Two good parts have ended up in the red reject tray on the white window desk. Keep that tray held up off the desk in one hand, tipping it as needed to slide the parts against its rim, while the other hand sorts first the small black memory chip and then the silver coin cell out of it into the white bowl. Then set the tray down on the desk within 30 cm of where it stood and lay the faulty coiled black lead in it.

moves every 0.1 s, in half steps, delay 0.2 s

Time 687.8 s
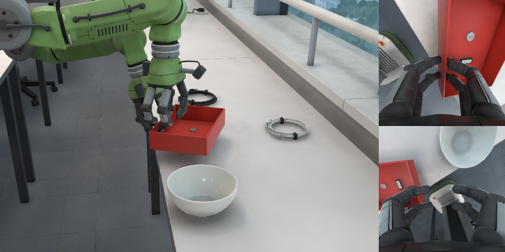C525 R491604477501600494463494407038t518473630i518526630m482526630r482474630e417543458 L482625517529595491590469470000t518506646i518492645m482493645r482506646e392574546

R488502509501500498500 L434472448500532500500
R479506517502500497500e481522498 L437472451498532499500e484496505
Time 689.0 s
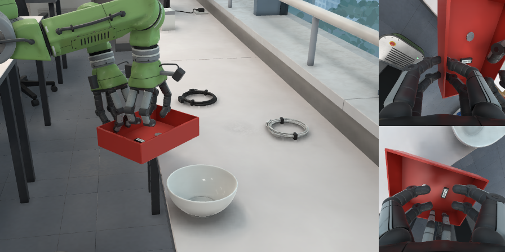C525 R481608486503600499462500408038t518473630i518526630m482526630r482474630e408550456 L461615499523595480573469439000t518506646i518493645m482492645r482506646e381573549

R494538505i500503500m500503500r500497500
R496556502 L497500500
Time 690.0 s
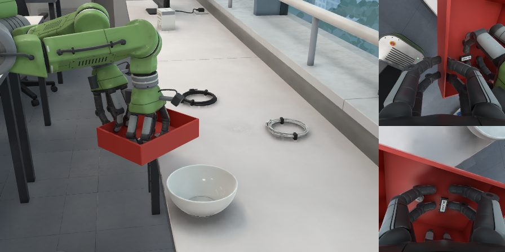C525 R480623487506600497463500407018t518483631i518517631m482517630r482483630e407556456 L460616499523595480573470439000t518506646i518492645m482492645r482506646e381572549

Rt500496499i500497498m500496498r500504498
Rt500500496i500490493m500488493r500512493
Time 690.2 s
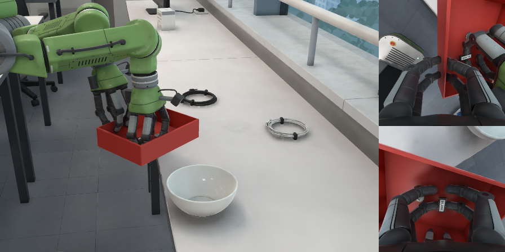C525 R480623487506600497463500407012t518486631i518513631m482515631r482485631e407556456 L460616499523595480573470439000t518506646i518492645m482492645r482506646e381572549

Rt500506493i500482487m500480486r500520486
Rt500512492i500480486m500475482r500525482
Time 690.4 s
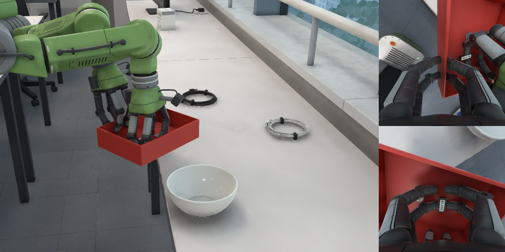C525 R481623487506600497463500407010t518485630i518511630m482514631r482486631e407556456 L461616499523595480573470439000t518506646i518492645m482492645r482506646e381572549

Rt500509495i500487492
Rt500506498i500492496m500477485r500523485 L497498500500500497500
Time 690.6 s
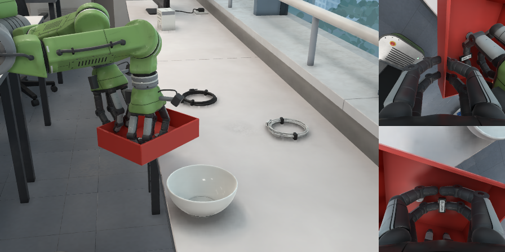C525 R480623487506600497463500407000t518488626i518501623m482514630r482486630e407556456 L461616499523595480573470439000t518506646i518492645m482492645r482506646e381572549

Rt500502500i500497499m500482490r500518490
Rt500498501i500502501m500488494r500512494
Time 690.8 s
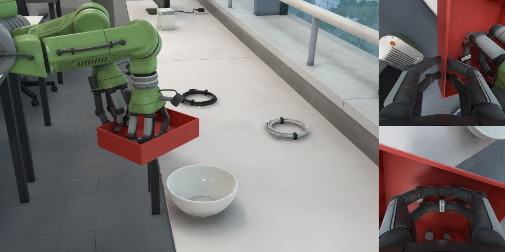C525 R480623487506600497463500407000t518489626i518501624m482514630r482486630e407556456 L460616499523595480573470439000t518506646i518492645m482492645r482506646e381572549

Rt500494502i500507503m500494497r500506497 L498498499498500499500
Rt500492503i500510505m500498499r500502499
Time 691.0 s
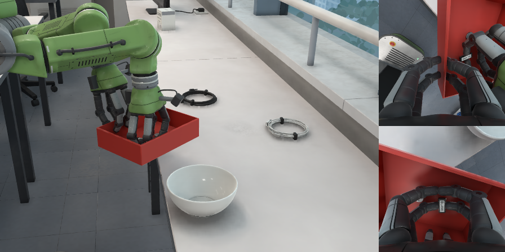C525 R480623487506600497463500407000t518489627i518501624m482513630r482486630e407556456 L460616499523595480573469439000t518506646i518492645m482492645r482506646e381572550

Rt500496501i500505503m500495497r500506497
Rt500505497i500494496m500486492r500514492 L499496502
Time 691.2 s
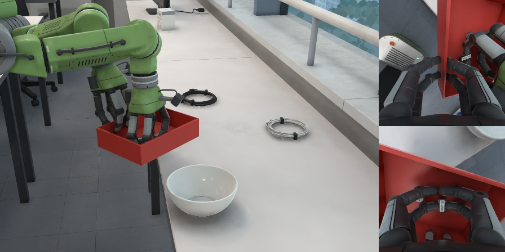C525 R480623487506600497463500407004t518485628i518505626m482514630r482486630e407556456 L460616499523595480573469439000t518506646i518492645m482492645r482506646e381572550

Rt500513493i500483488m500478485r500523485
Rt500513493i500482487m500475483r500525483
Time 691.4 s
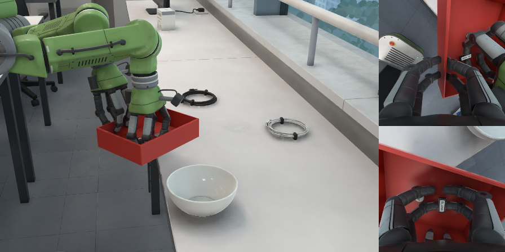C525 R481623487506600497463500407011t518482629i518509628m482514630r482486630e407556456 L460616499523595480573469439000t518506646i518492645m482492645r482506646e381572550

Rt500507496i500489493
Rt500504499i500493496m500479487r500521487
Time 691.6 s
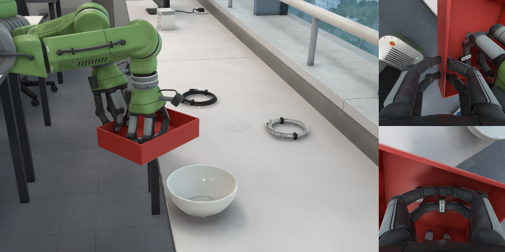C525 R480623487506600497463500407000t518489625i518502623m482514629r482487630e407556456 L461616499523595480573469439000t518506646i518493645m482492645r482506646e381572550

Rt500500501i500498499m500484491r500516491 Li500535477m500535477r500463472
Rt500496502i500503501m500490495r500510495
R497492500t500492504i500509504m500496499r500504499
R497480500m500497499r500503499
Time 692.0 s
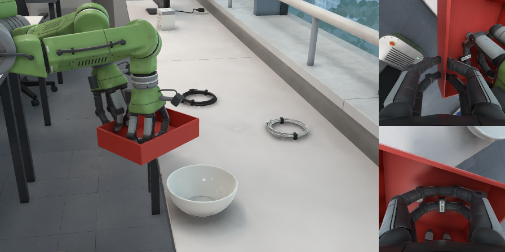C525 R480623487506600497463500407000t518489626i518501625m482514630r482486630e407556456 L461616499523595480573469439000t518506646i518492645m482492645r482506646e381572550

R497454500t500501499i500499499m500489494r500512494
R497430500t500510494i500487491m500480487r500520487
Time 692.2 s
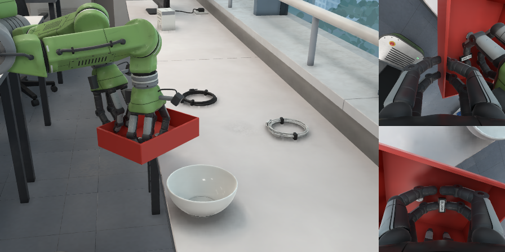C525 R480622487506600497463500407007t518484629i518506627m482514630r482486630e407556456 L461616499523595480573469439000t518506646i518492645m482492645r482506646e381572550

R511424486500500497500t500514491i500481486m500475482r500525482
R531436463496500492500t500509495i500487492
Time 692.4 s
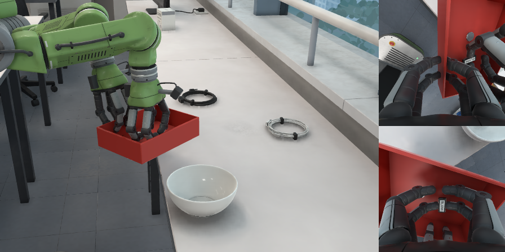C525 R480617487506600498463500407006t518484628i518506626m482514630r482487630e407554456 L461615499524595480573469439000t518506646i518492645m482492645r482506646e381572550

R551462441494500488500t500505498i500493496m500478485r500522485
R566492425492500484500t500501500i500498499m500484490r500516490
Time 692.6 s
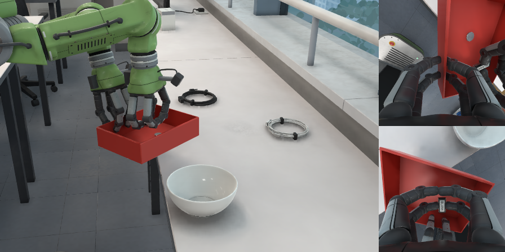C525 R482609485508600497463500407000t518489625i518501623m482514630r482487630e407552456 L460615499524595480573469439000t518506646i518492645m482492645r482506646e381572550

R572510417492500484500t500497502i500503501m500489494r500511494
R574514415492500481500t500492504i500509504m500496498r500504498
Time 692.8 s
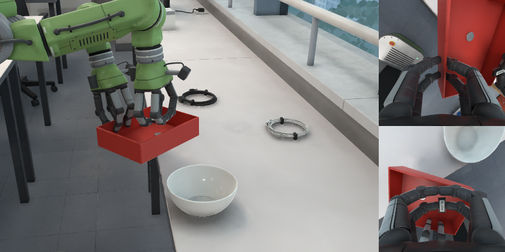C525 R486607480511599496463500407000t518489625i518501624m482514630r482487630e408551456 L460615499524595480573469439000t518506646i518492645m482492645r482506646e381572550

R574514415492500481500t500492504i500510505m500498499r500502499
R572514414492500481500t500498501i500503502m500493496r500507496
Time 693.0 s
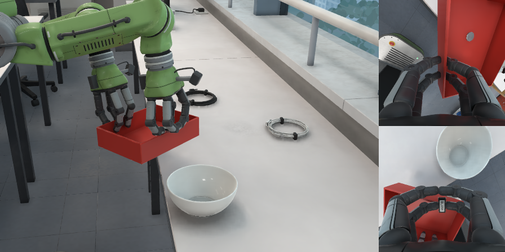C525 R496608470518598493463500407000t518487627i518502625m482514630r482487630e410552455 L461616499524595480573469439000t518506646i518492645m482492645r482506646e381572550

R570520417492500481500t500508496i500490494m500484490r500516490e525508491
R565532424492500481500t500514491i500481486m500476483r500524483
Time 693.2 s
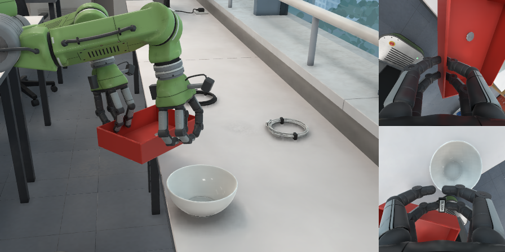C525 R504610461523597491463500407012t518481629i518509628m482514630r482486630e412553454 L461615499524595480573469439000t518506646i518492645m482492645r482506646e381572550

R549554444494500485500t500512493i500483488m500475483r500525483
R527576468496500489500t500507497i500490494m500476484r500524484
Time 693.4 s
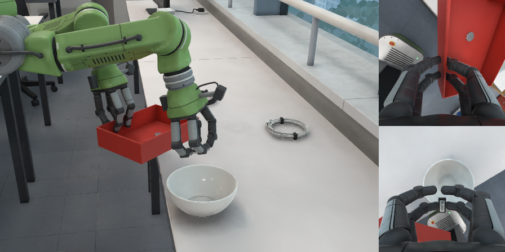C525 R511612452529595488463500407000t518487627i518503625m482514629r482487630e415554454 L461615499524595480573469439000t518506646i518492645m482492645r482506646e381572550

R509582489t500503499i500495497m500481488r500519488
R500574500t500499501i500499500m500486493r500514493
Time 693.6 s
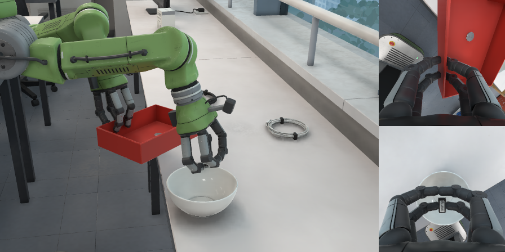C525 R516618447533594487463500407000t518489625i518501624m482514629r482487630e418555453 L461616499524595480573469439000t518506646i518492645m482492645r482506646e381572550

R498556503t500494503i500506503m500492497r500508497
R498540503t500491504i500510505m500497499r500503499
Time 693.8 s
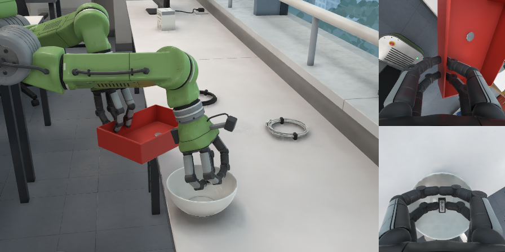C525 R517626446534593486463500407000t518489626i518501625m482514630r482487630e419558452 L461616499524595480573469439000t518506646i518492645m482492645r482506646e381572550

R496522502t500493503i500511504m500498499r500501499
Rt500497502i500509503m500501500r500499500
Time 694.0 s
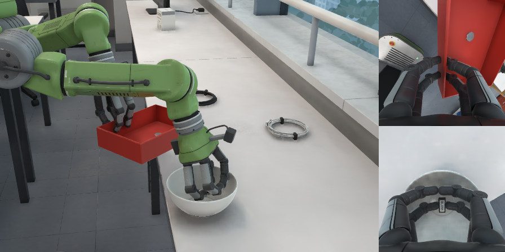C525 R517632446534593486463500407002t518486628i518504626m482514630r482487630e419560452 L461615499524595480573469439000t518506646i518492645m482492645r482506646e381572550

Rt500500501i500508502m500504500r500496500
Ri500507502m500504500r500496500
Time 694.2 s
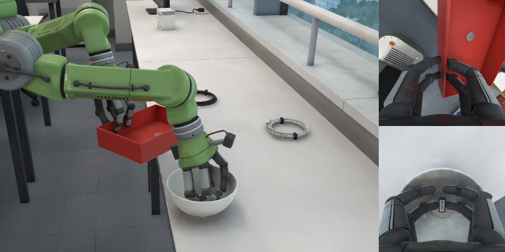C525 R517634446534593486463500407014t518481630i518511629m482514630r482486631e419561453 L461616499524595480573469439000t518506646i518492645m482492645r482506646e381572550

hold
hold
